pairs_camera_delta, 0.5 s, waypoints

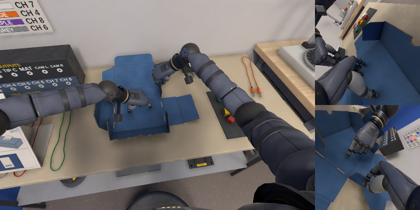R 14 -103 751, -4 35 93, -99 11 -8, 0, tips 14 41 124, 16 53 125, 6 45 63, -10 42 56, -22 42 51. L -82 21 728, -5 41 91, -97 20 -14, 57, tips 16 3 125, 15 -95 125, 6 -44 74, -10 -40 66, -22 -40 59. Camera 616, 0 -59 -81

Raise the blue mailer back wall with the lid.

R: position x=+5 y=+24 z=-21 rotation rx=+10.8 ry=-1.1 rz=+1.1 thumb thumb_x=+4 thumb_y=+24 thumb_z=-11 index index_x=+5 index_y=-23 index_z=-12 middle middle_x=+0 middle_y=+0 middle_z=+0 ring ring_x=-1 ring_y=+0 ring_z=+1 little little_x=+0 little_y=+0 little_z=+0 | L: position x=-3 y=+8 z=+10 rotation rx=-0.3 ry=+0.4 rz=+0.1 grip=-3 thumb thumb_x=+0 thumb_y=-4 thumb_z=+1 index index_x=+1 index_y=-1 index_z=+0 middle middle_x=+0 middle_y=+0 middle_z=+0 ring ring_x=+0 ring_y=+0 ring_z=+0 little little_x=+1 little_y=+0 little_z=-1
